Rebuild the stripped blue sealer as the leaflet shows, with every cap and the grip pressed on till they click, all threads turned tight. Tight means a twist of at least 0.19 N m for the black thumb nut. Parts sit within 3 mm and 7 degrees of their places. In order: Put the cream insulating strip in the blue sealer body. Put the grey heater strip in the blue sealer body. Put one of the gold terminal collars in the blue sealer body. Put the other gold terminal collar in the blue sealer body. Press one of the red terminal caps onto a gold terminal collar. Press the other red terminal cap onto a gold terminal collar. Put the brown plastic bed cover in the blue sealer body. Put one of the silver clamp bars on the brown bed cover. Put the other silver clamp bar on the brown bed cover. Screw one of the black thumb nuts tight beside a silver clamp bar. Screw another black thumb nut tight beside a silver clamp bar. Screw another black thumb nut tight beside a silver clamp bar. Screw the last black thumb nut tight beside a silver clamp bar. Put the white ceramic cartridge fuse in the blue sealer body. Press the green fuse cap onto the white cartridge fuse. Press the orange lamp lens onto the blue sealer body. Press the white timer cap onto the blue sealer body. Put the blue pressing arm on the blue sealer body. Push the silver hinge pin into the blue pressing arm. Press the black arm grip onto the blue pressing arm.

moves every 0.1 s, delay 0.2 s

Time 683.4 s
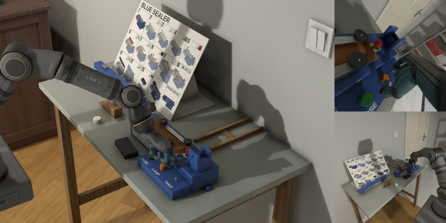C532 R498742557500600500575500434014t515520590i514558592m505537561e403668572

Rm500500501
Rt500505500i501495500
R501501500
Ri500495500
R500501500i500495500
R500501500t500502500i500495500
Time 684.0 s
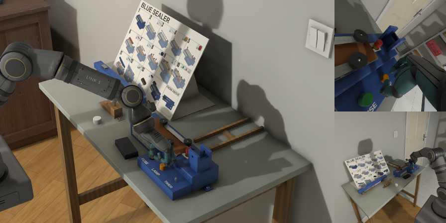C532 R498742557500600500575500434009t515524590i515555592m505537562e403668572

R500502500i501495500
Rt500502500i501495500
R500502500t500503500i501495500
R500502500t500503500i500495500
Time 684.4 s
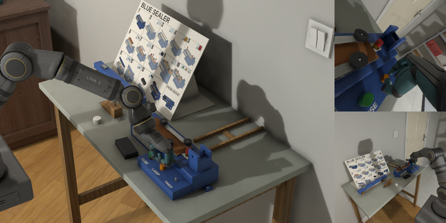C532 R498743557500600500575500434004t515526590i515549592m505537562e403668572

R500504500t500504500i500496499
R501506500t500504500
R500509501t500504500
R500511501t500504500
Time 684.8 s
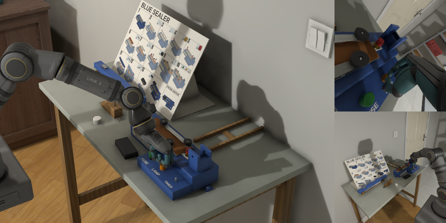C532 R498744557500600500575500434000t515530591i516544592m505537562e403668573

R500514501
R500515500t500502501e504504498
R500515500
R500511500
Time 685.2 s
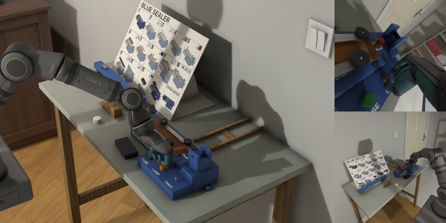C532 R498745557501600500575499434000t514534589i516543590m505537562e404668573

R500505500
R500500500i500499502
R500496501t500502501i499502502
R500494501t501500500i500500501
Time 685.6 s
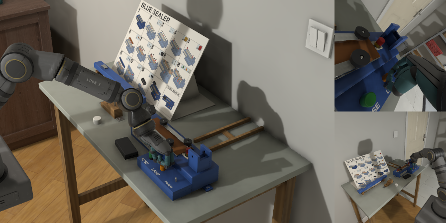C532 R498745557501600500575499434000t514534589i516543590m505537562e404668572

Rt502507496i502493496m500500498
Rt503513492i503487492m500500497
Rt502514491i503487491
Rt502515491i503487491m500500497
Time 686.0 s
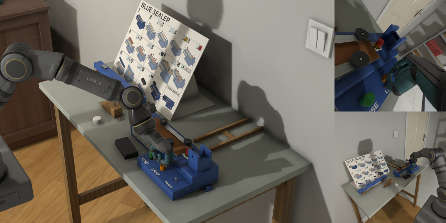C532 R498743558500600500575500434000t515534590i516543591m505537562e403668572

hold
R500498500
R498489503t501506495i501495495
R494480508t500491500i499512500m500500502
R483476522t499481500i498523501m500501503
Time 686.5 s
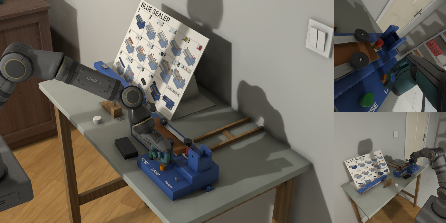C532 R498743558500600500575500434000t514535590i516543591m505537558e403668572

R472478535t499480501i497523501
R464485546500499500500t499484501i498514500m500500503
R460492551t499492500
R458497553
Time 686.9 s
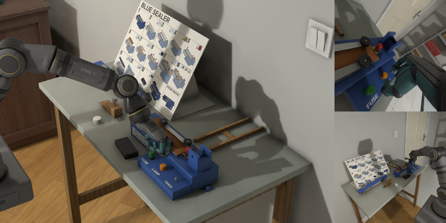C532 R493736564500600500575500434016t514520591i514561592m505537560e397664573

R457499554500499501500t500499500i500499500
R457500554i500499500
R457500554
R458500554
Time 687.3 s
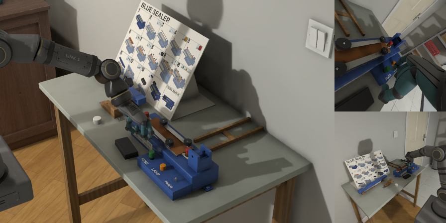C532 R479734581501600500576499435026t513513591i513566591m505537562e386659576

R458500554500499501500
R458500554
R457502554
R458506554500499500500
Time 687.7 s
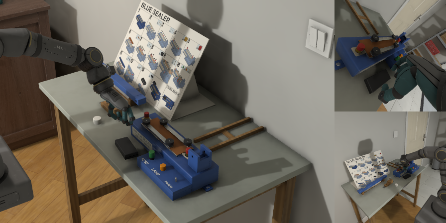C532 R464734600500600500576500436026t513513591i513566591m505537562e380657577

R459511552
R465519545
R472525536
R482526523
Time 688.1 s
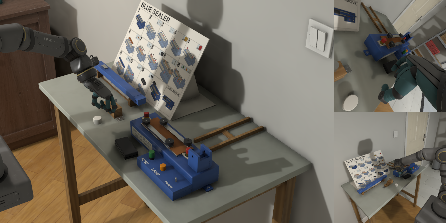C532 R448736620501600500577499437026t513513591i513566591m505537562e378658582

R491523513
R497514505
R500507501
R500502500501499500500
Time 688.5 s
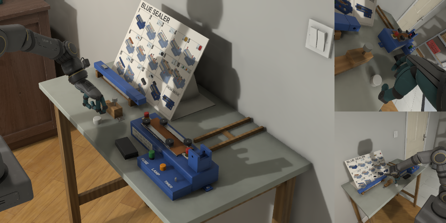C532 R441745628500600499577499437026t513513591i513566591m505537562e380660587

hold
hold
hold
R504509500
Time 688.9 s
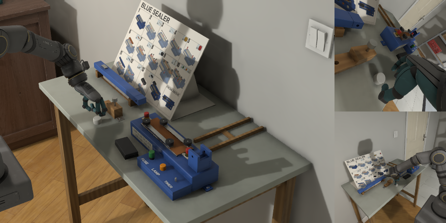C532 R441746629500600500578500437026t513513591i513566591m505537562e380660587

R506518501499500501500
R506523502
R504521501
R502513500
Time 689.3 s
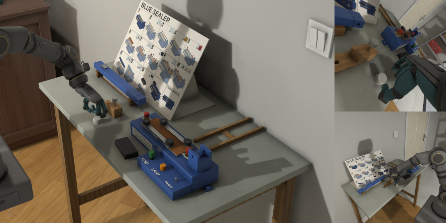C532 R442748629500600500578500437026t513513591i513566591m505537562e381661588

R501506500
R500502500
hold
hold
